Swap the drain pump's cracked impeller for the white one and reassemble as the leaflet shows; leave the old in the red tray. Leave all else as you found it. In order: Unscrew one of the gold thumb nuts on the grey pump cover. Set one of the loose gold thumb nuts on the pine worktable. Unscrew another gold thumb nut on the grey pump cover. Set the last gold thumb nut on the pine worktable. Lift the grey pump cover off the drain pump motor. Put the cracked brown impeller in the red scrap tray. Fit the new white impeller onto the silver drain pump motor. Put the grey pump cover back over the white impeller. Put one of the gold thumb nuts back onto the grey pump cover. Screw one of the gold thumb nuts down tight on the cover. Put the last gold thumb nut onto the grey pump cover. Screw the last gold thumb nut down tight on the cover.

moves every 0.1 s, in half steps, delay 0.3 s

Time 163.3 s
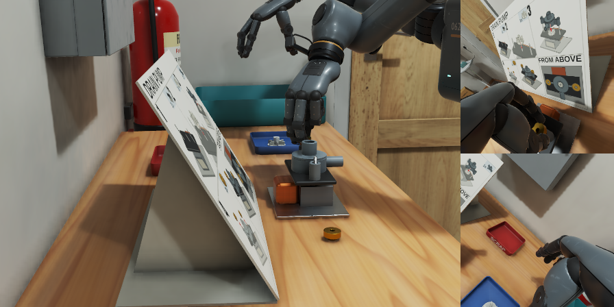C516 R522526572500600500402500481096t517487622i529606623m506607625r482607621e586494655 L532559488500600500540500592017t517471623i525439624m506437623r486457557e602472452

Lt501502500i500498500m500499500
Lt500503500i500497500m500498500
Lt500505500i501490500m500494500r500502504
Lm500493500r500502506
Li501494500m500496500r500502507
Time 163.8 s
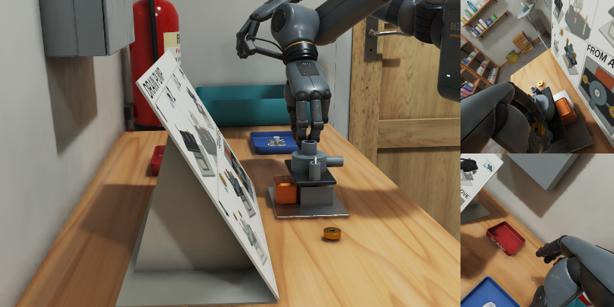C516 R522527571500600500402500481096t517487622i529606623m506607625r482607621e586494655 L531559487500600499478501598022t517474623i525437624m506433624r486457557e593475462

Lm500499501r500501505
Lr500500504
L500498500500530500500r500500502
L498496499500578500500e535482464
L498494499499610502500
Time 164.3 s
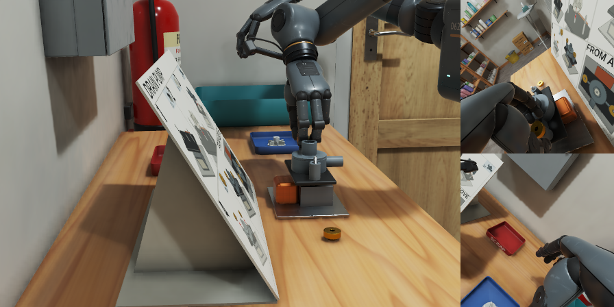C516 R522526572500600500402500481096t517487622i529606623m506607625r482607621e586494655 L532559488500600499479501598035t517478623i526427624m506427624r487460564e593475463

L500496497499620502500e569486427
L503498497500622500500m500496500
L503496500500622500500m500499500e587510418
L504498501500622500500
R502500501 L504498501500620500500
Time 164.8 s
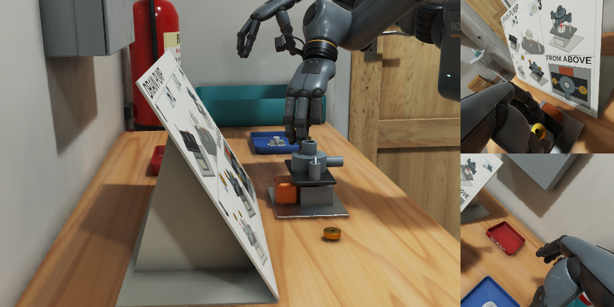C516 R522526572500600500402500481096t517487622i529606623m506607625r482607621e586494655 L531558488500600499547501588035t517479623i526427624m506428625r487460566e603472452

L504498498500608500500e565518458
R500500500 L501498498502590501500
L500498500503576500500
L502500501501570498500e509488502
L500498500500566500500e500498500
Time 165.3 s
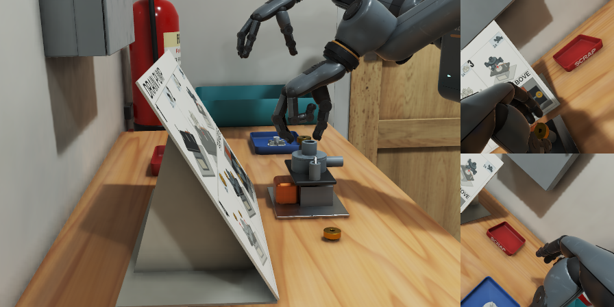C516 R522526571500600500402500481096t517487622i529606623m506607625r482607621e586494655 L533558488501600498600499499035t517479623i526427624m506427625r487460566e623476434

L500498497500562500500e494526488
L503500497501562498500e491548480
L504500495501568498500e482558481
L504498495500580500500e467568486
R500500500 L504498498501590498500
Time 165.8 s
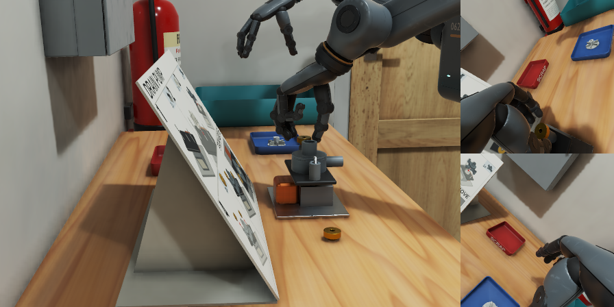C516 R522526572500600500402500481096t517487622i529606623m506607625r482607621e586494655 L533558488500600498580499439035t517479623i526427624m506427625r487460566e625478432

L504500498501602498500
L501500498501612498500
L501500498500620497500
L500502497498622499500e406530565
L498502499498622499500e416514576
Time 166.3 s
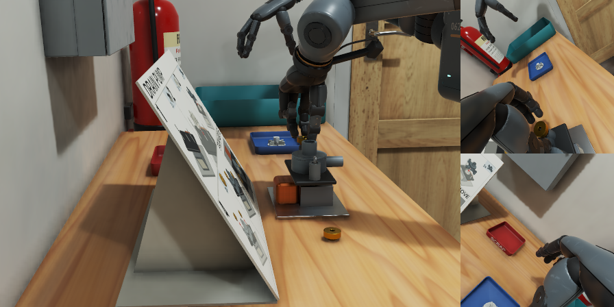C516 R522526571500600500402500481096t517487622i529606623m506607625r482607621e586494655 L533558487500600499516499401035t517479623i526427624m506427625r487460566e615493431

L498500499498620499500e426504579
L498502499497620500500
L497504500496622502500m500501500e457478568
L497504500496622502500t500494501i500505501m500507500e470454563
L497502500494618501500t500491501i499510501m500505500e483456546
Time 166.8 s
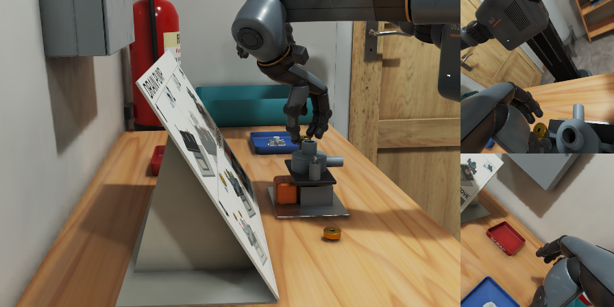C516 R522527572500600500402500481096t517487622i529606623m506607625r482607621e586494655 L533558487500600501419500442035t517479623i526427624m506427625r487460566e593500448

L500502500494584501500t500496500i499506500m500505500
L500500497496538499500t500495500i500505500m500505500
L499498494497510500500t500496498i500502499m500502499
Lt501489497i500504499m500504498r500500498
L500498500499498502500t502482494i499507497m500506497r500500497
